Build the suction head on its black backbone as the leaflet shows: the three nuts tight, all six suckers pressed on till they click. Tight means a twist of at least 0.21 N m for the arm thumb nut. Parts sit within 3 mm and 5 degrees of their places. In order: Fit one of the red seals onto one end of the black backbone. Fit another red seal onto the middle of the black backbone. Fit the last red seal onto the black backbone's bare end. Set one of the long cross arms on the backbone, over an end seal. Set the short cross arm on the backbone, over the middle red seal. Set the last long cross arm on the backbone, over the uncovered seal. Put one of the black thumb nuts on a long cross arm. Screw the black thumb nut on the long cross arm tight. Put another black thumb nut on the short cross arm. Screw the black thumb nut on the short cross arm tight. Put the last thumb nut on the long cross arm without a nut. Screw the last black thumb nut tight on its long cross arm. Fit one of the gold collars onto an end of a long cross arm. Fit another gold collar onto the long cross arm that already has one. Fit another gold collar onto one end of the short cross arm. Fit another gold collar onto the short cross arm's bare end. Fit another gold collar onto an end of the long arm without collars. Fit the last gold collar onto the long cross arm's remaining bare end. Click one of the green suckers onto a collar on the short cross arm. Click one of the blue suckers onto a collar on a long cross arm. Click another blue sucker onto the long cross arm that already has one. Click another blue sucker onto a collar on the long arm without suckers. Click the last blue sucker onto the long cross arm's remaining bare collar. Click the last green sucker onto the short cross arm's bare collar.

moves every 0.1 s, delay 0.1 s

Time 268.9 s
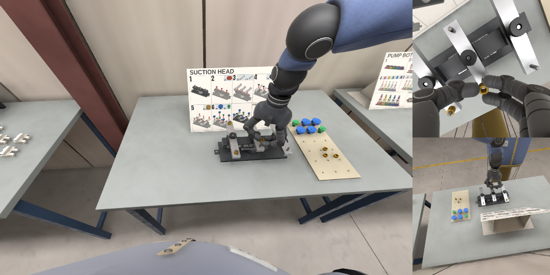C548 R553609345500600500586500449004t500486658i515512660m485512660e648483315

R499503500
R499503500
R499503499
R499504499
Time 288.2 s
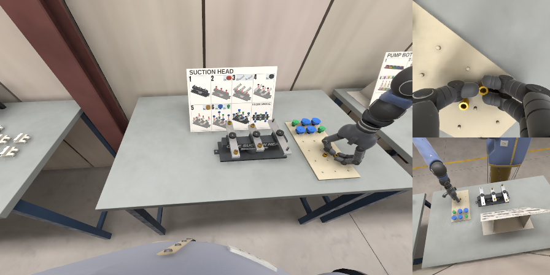C548 R644640350500600500561500421004t500485658i515510660m485513660e693521260

R492478498t500501500
R477473497
R461471495e493483512
R448470494e489477520
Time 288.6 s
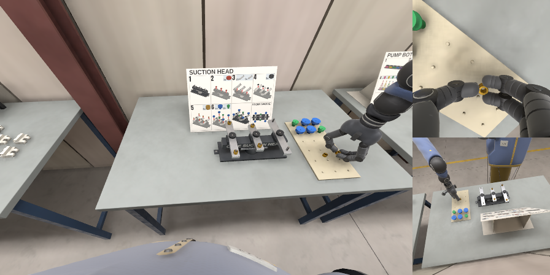C548 R638631349500600500561500421004t500485658i515510660m485513660e692517261

R442472493t500502499i500499499e487476524
R439474492m500497499e485476527
R439475492t500503499e482475529
R437475492i500499500e480474531
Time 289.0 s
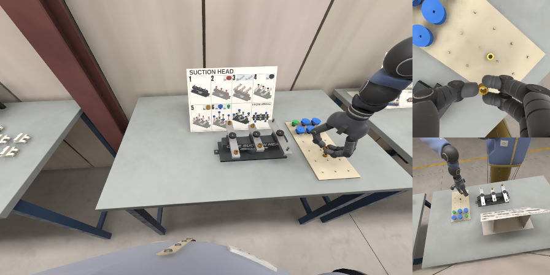C548 R614620345501600500561500421004t500485658i515510659m485513660e685505273

R438476492e477474532
R439478492m500496498e475474532
R442481493500500501500e474476531
R454487494e479484525
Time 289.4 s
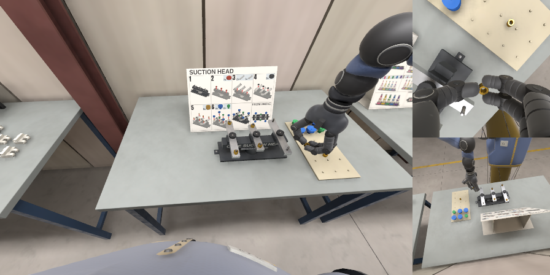C548 R590610342501600500561500421003t500486658i515510660m485513660e673492287

R467494495e486492518
R483498497
R493499499t500502499
Rm500497499
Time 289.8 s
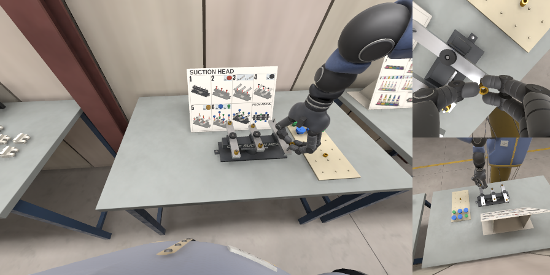C548 R579608340501600500561500421003t500486658i515510660m485513660e669489293

hold
Rt500501499
R499500500
R500502500
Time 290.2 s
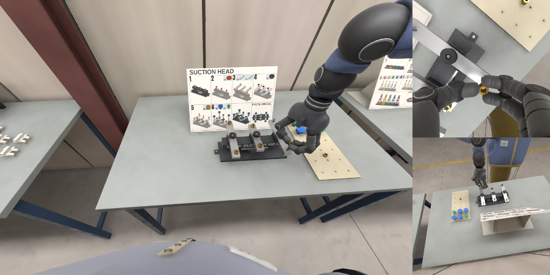C548 R578608340500600500561500421003t500486658i515510660m485513660e669489293

R500503500
R500502500
R499503500
R499503499
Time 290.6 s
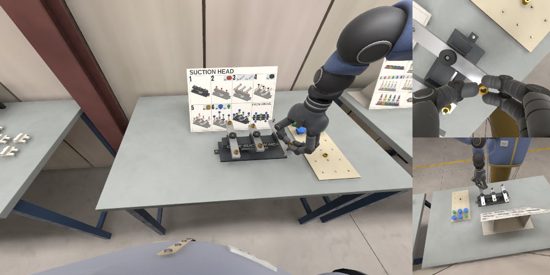C548 R579610341500600500561500421003t500485658i515510660m485513660e669490293

R499504499
R499503499
R499504499
R498503499
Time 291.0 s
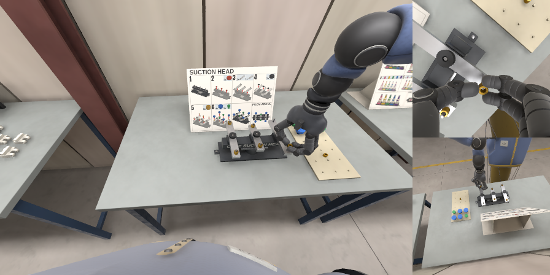C548 R579612341500600500561500421003t500485658i515510660m485513660e669492294

R498503499
R499503499i500501500m500497498
R499504499
R499504499
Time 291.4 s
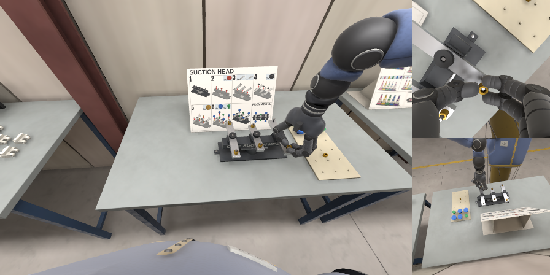C548 R579614341500600500561500421004t500485658i515510660m485513660e669493295

R499504499
R499503499
hold
hold
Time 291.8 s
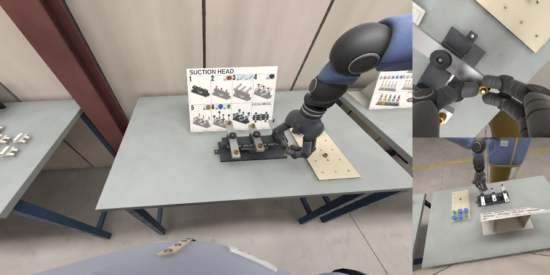C548 R579616341500600500561500421004t500485658i515511660m485512660e669494296

R499499499
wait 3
Rt500501500m500498499
Rt500499500m500499500
Rt500498500i500502500m500502500
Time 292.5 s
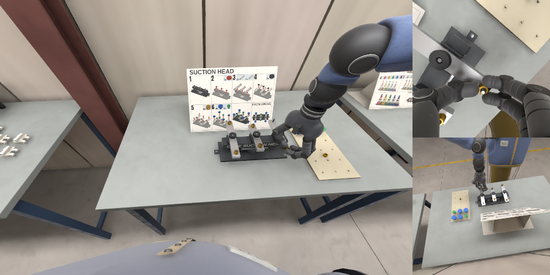C548 R579616341500600500561500421004t500485658i515511660m485512660e669494296

Rt500497500i500503500m500503500
Rt500496500i500505500m500504500
Rt500496500i500507500m500505500
hold
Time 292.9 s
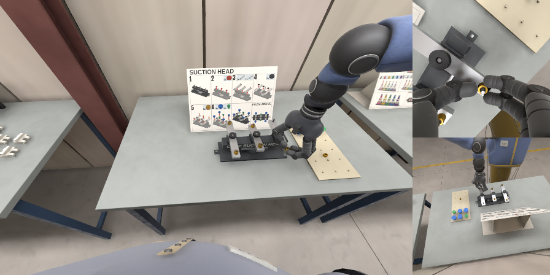C548 R579616341500600500561500421011t500481658i515514660m485516660e669494296

hold
hold
hold
R498495499
R498488499
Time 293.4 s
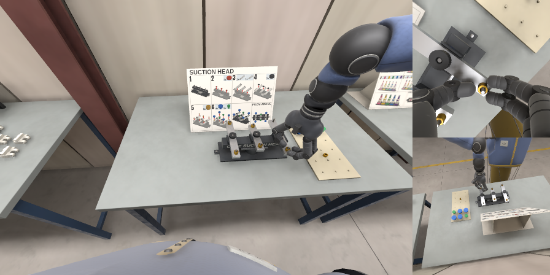C548 R579616341500600500561500421017t500479658i515519660m485519660e669494296

R506485501500497500500e505495486
R519488502500492500500
R534495504500485500500
R546503506499477500500e525519467
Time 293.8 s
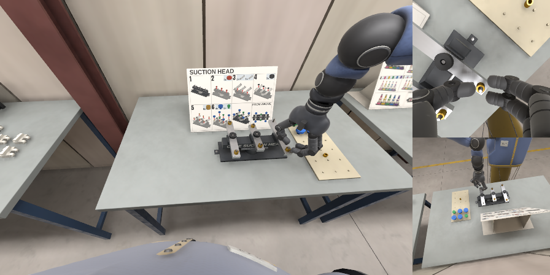C548 R584611342500600500567500426017t500479658i515519660m485519660e675494287

R552509508499471499500e525521467
R552511508500468499500e522522469
R550512507500467499500e521523471
R549513507500466499500e518522473
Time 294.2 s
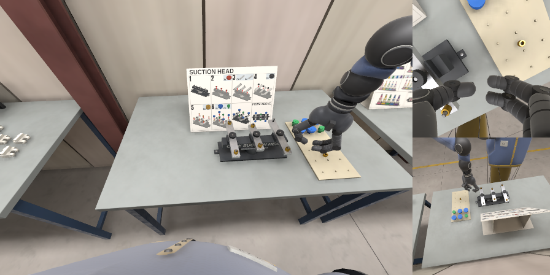C548 R606616345499600499592501460017t500479658i515519660m485519660e684503274

R549518507501466499500e516523475
R549524507501468499500e514523478
R542529506500472499500
R528530504500478498500
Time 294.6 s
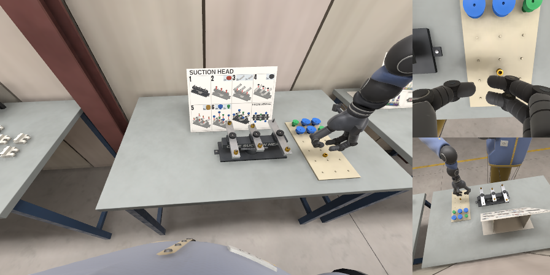C548 R626625349499600499600501506017t500479658i515519660m485519660e689512266

R514525502501486498500
R504512501501494499500
R500502499
hold
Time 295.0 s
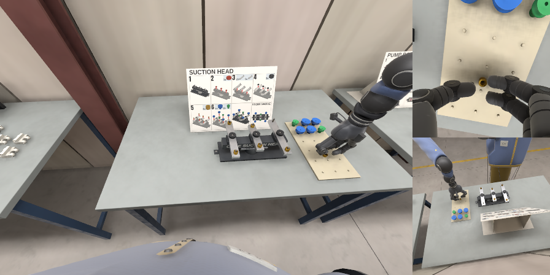C548 R632633350499600499597501523017t500479658i515519660m485519660e690515266

hold
R498504499
R498508499
R498510499
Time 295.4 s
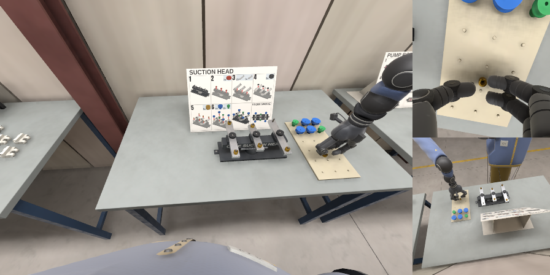C548 R632635350500600500597500523017t500479658i515519660m485519660e690516266

R499509499
R499508499
R499507499
R499505499
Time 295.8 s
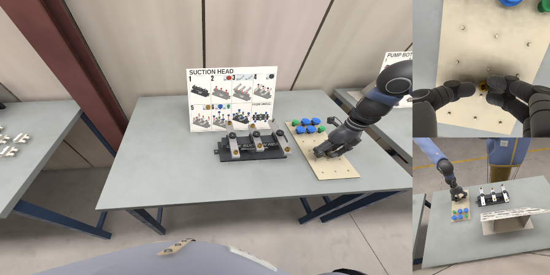C548 R632639350500600500597500523017t500479658i515519660m485519660e690518267

R499503499
R498501499
Rt500505500i500496500m500496500
hold
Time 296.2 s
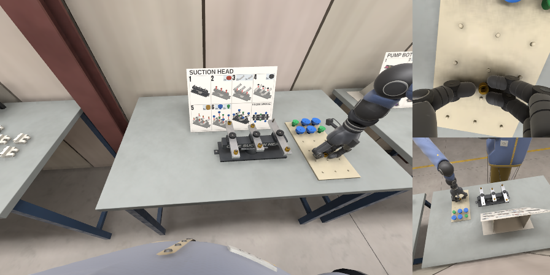C548 R632640350500600500597500523017t500480658i515519659m485519660e691518268

Rt500505501i500496501m500496501
Rt500503501i500496501m500496501
Rt500503501i500496501m500496501
R499501499t500498500i500495500m500495500
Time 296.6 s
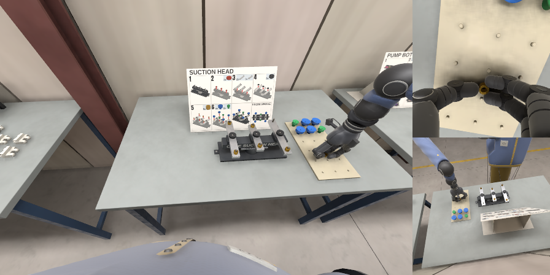C548 R632640350500600500597500523007t500485658i515514660m485514660e691518268

Ri500495500m500495500
Ri500495500m500495500
Ri500495500m500495500
Rt500502500i500501500m500500499
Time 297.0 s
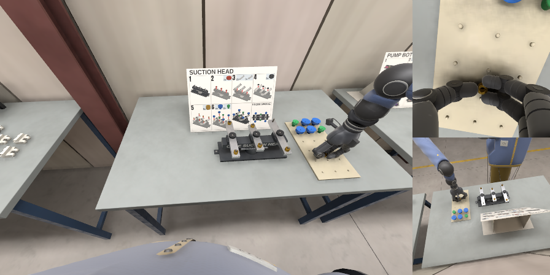C548 R632640350500600500597500523005t500483658i515509660m485510660e690518268

Rt500504499i500500499m500499499
hold
Rt500504499m500498499
hold
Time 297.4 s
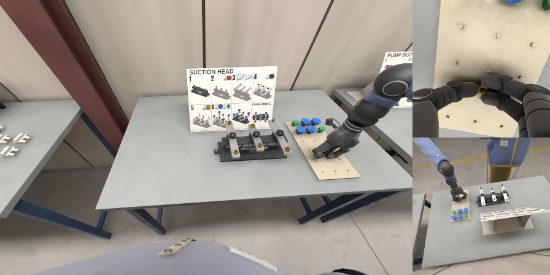C548 R632640350500600500597500523003t500485658i515510659m485511659e691518268

hold
R499496499e500498498
R499491499
R498483499
R496475500
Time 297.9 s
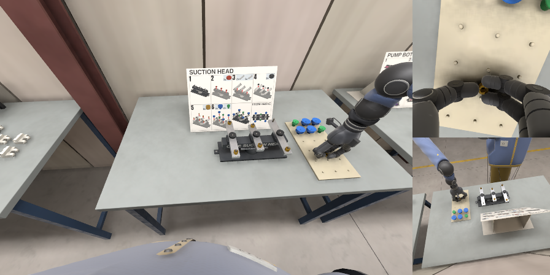C548 R632638350500600500597500523003t500485658i515510659m485511660e690516267

R487465506
R476458512e489475514
R463459520e481469529
R453465526e476469539
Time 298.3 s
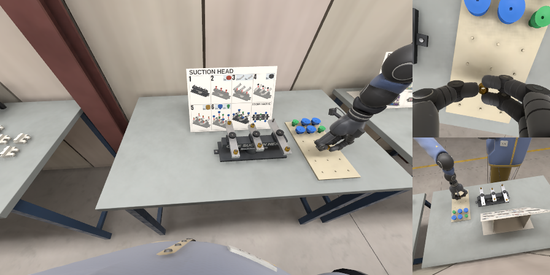C548 R625624353500600500597500523003t500485658i515510659m485511660e685507272

R447473529e472473546
R445478529500500500500e469475547
R444483529e467479547
R443484530e465482546
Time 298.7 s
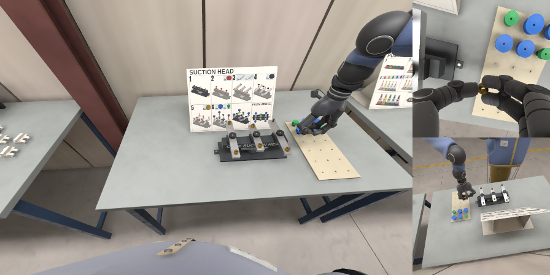C548 R604613365501600500597499523003t500485658i515510659m485511660e671494293

R444485529e465486543
R447488527e466488539
R458493521
R471498514
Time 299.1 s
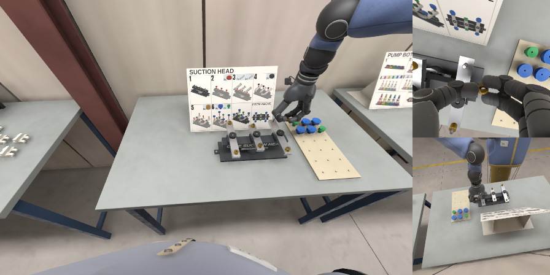C548 R581608377501600499597499523003t500485658i515510659m485511660e656488310

R485500507
hold
R499499499
hold
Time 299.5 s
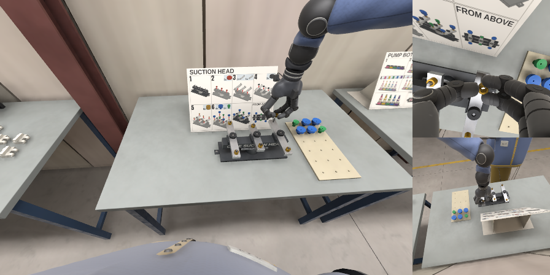C548 R576608380500600499597500523003t500485658i515510659m485511660e654488312

hold
hold
hold
R499500499
R499501499
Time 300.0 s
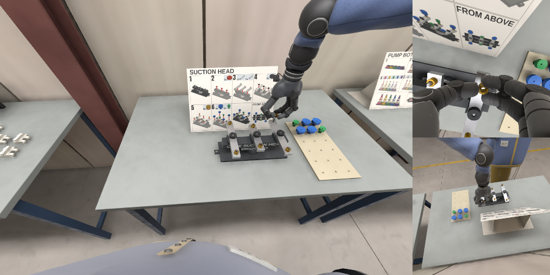C548 R576609380500600500597500523003t500485658i515510659m485511660e654488312

R498502499
R498503499
R498503499
R499503499
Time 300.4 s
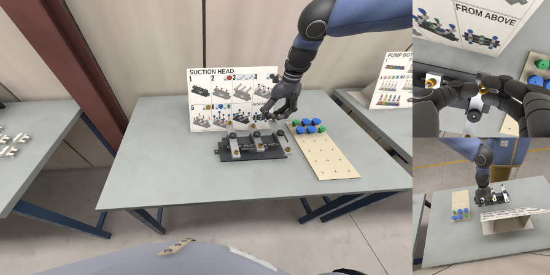C548 R576610380500600500597500523003t500485658i515510659m485511660e654489313

R499503499
R499504499
R499504499
R499504499
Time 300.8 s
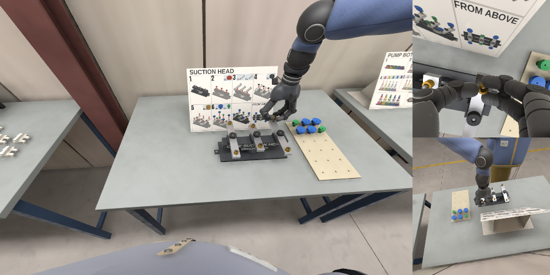C548 R576613380500600500597500523003t500485658i515510659m485511660e654491314

R498503499
R498503499
R499503499
R499504499
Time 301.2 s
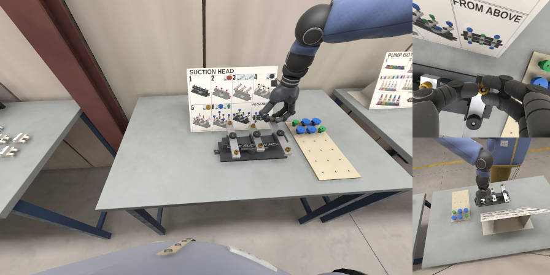C548 R576614380500600500597500523003t500485658i515510659m485511660e654492315

R499504499
R499503500
hold
hold
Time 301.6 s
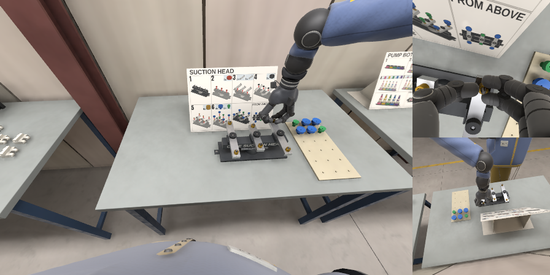C548 R576616380500600500597500523003t500485658i515510659m485511660e654493315

hold
Rt500501499m500498499
Rt500499500i500503500m500502500
Rt500496501i500508501m500506501
Rt500495501i500509501m500508500
Rt500495501i500508501m500507500
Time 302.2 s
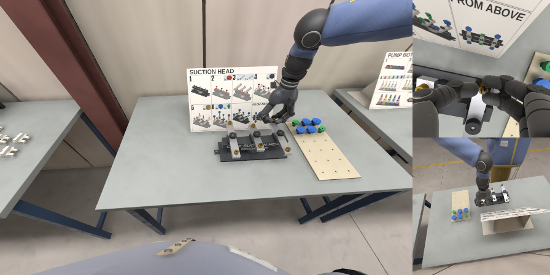C548 R576616380500600500597500523009t500483658i515514660m485514660e654493315

Rt500497500i500504500m500504500
Rt500499500i500501500m500501500
hold
R499495499
R499490499
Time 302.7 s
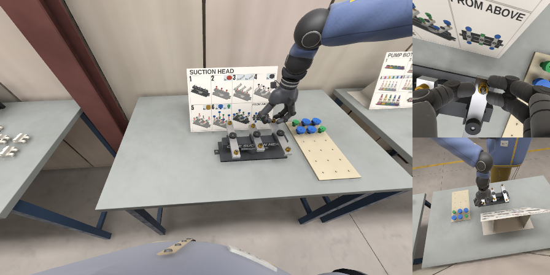C548 R576616380500600500597500523018t500479659i515519660m485519660e654492315

R499484499e501492494
R499479499500502500500e500490493
R503474499500509500500e502490490
R510471500500519500500
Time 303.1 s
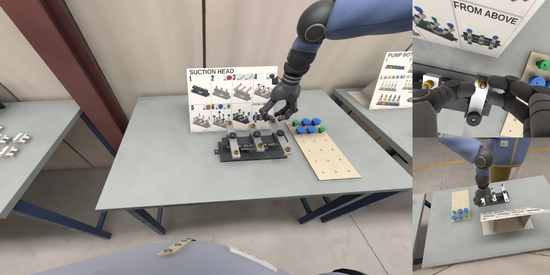C548 R576609380500600500598500521018t500479659i515519660m485519660e654488312

R517472501500525500500
R523477501500525499500
R520485501500518499500
R510493501
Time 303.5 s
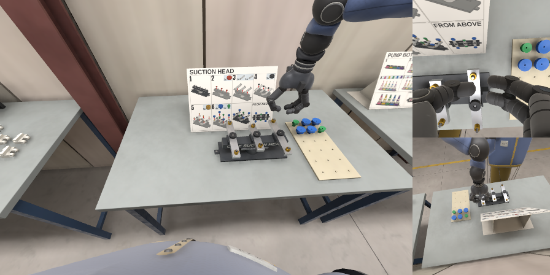C548 R584599380500600500599500487018t500479659i515519660m485519660e659487305

R501498500500502500500
hold
hold
hold
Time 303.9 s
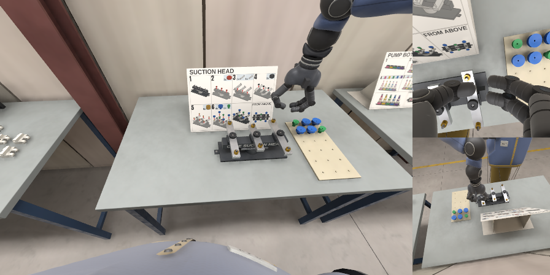C548 R586598381500600500599500484018t500479659i515519660m485519660e659487305

hold
R499499498
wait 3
Rt500498503i500503503m500503503
Rt500483513i500517513m500517513
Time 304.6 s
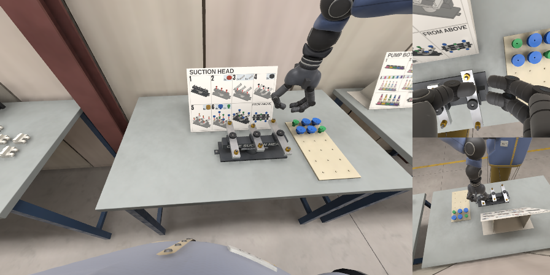C548 R586599380500600500599500484018t500479659i515520661m485520661e659487305

Rt500459521i500543521m500543521
Rt500441516i500558516m500558516
Rt500448505i500553505m500553505
Rt500467497
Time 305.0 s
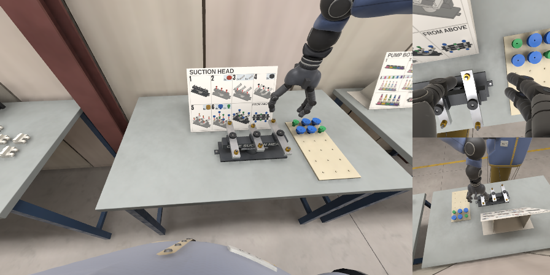C548 R586599380500600500599500484130t500423680i515576682m485576681e659487305

Rt500485497i500515497m500515497
Rt500494498
Ri500502499
R505500499500501499500t500509500i500492500m500492500
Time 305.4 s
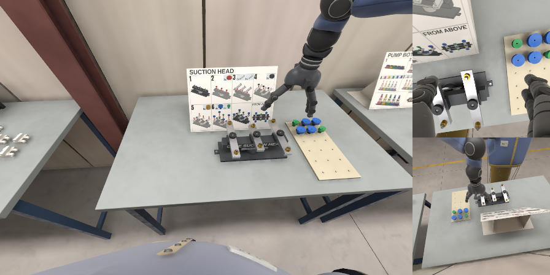C548 R586599380500600500599500484152t500409677i515590679m485591678e659487305

R516502500500502499500t500512500i500488500m500488500
R526505501500504500500t500512500e513508489
R532506502500505500500t500509499i500490499m500490499e515509487
R533506502500506500500t500506499i500490499m500490499e515510487
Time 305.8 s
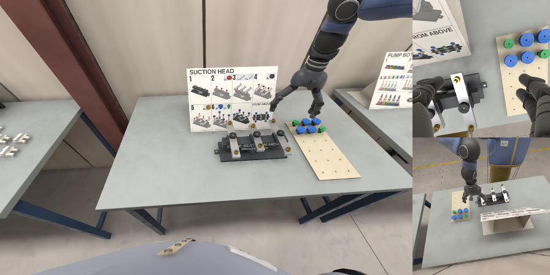C548 R596601381500600500598500479133t500422677i515577679m485577679e664489301

R532506502500507500500t500506500i500490500m500489500e514512488
R532507502500507499500t500506500i500489500m500489500e514512488
R532507502500507499500t500507500i500488500m500488500e513512489
R532506502501508499500t500507500i500489500m500488500e512511489
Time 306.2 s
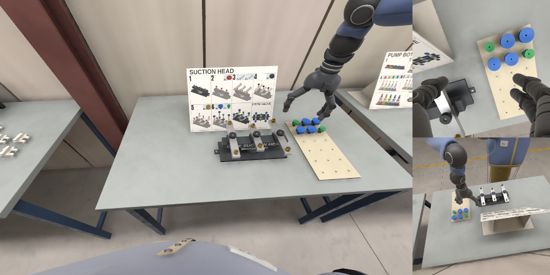C548 R610604383500600499595500469111t500430677i515564678m485563678e669494296

R532506502501508499500t500508500i500489500m500488500e512511489
R532507502500508500500t500508500i500488500m500488500e511511490
R532508502500508500500t500508500i500488500m500488500
R532508503500507499500t500509500i500488500m500488500
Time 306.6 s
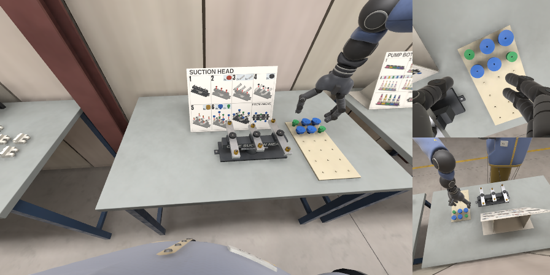C548 R624608384499600500591501458088t500439677i515550678m485549678e674498291

R532508502500507499500t500509500i500488500m500488500
R531509502501507499500t500509500i500488500m500488500
R531510502501506499500t500511500i500488500m500488500
R527512501500505499500t500512500i500488500m500488500e506509496
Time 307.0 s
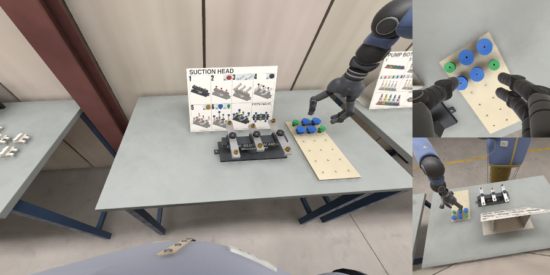C548 R638612386500600500586500449063t500450677i515536678m485535678e677502288

R521514501500504499500t500512500i500494500m500495500e504508499
R512512500500503499500t500512500i500494500m500495500
R504506500t500512500i500496500m500497500
R500502500t500504500i500499500m500499500
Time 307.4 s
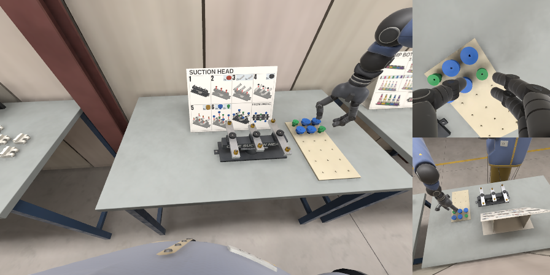C548 R644618386500600499584500446040t500465677i515528678m485528678e678505287

R498502499t500503499i500495499m500495499
R498502499t500503500i500499500m500499500
R499502499t500503500i500498500m500498500
R499502499t500505499i500497499m500498499
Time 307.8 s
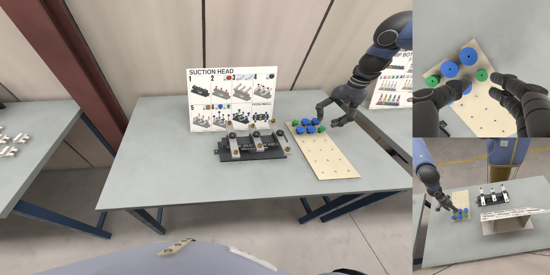C548 R644619386500600500584500446034t500469676i515525678m485525678e679505288

R499503499t500503500i500501500m500501500
R499502499t500502500i500499500m500499500
R499502499t500503500i500498500m500498500
R498502499t500500501i500501500m500501500
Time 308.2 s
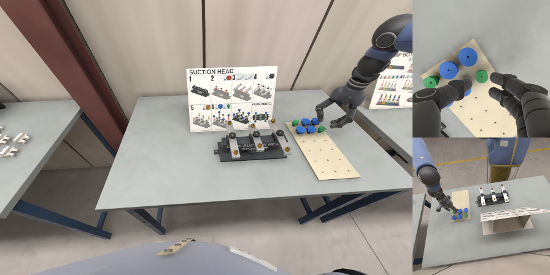C548 R644621386500600500584500446030t500472676i515524678m485524678e679506288

R498502499
R499502499t500499500
R499502499
R499502499
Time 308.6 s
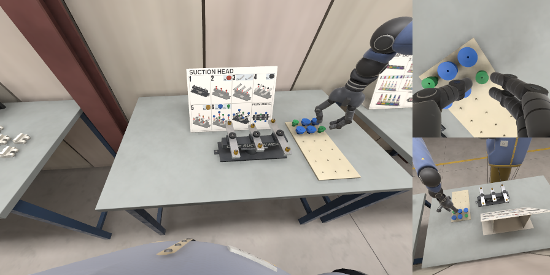C548 R644623386500600499584500446031t500472676i515526678m485526678e679507288

R499502499
R499502499
R499502500
R499501500
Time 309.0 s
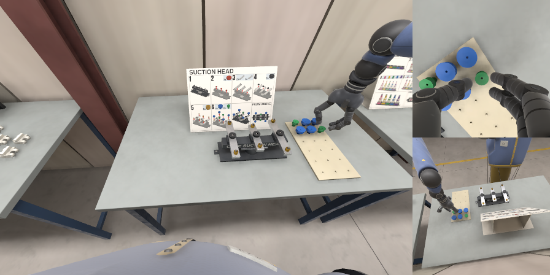C548 R644624386500600499584500446031t500472676i515526678m485526678e679508289

hold
R498499499
hold
hold
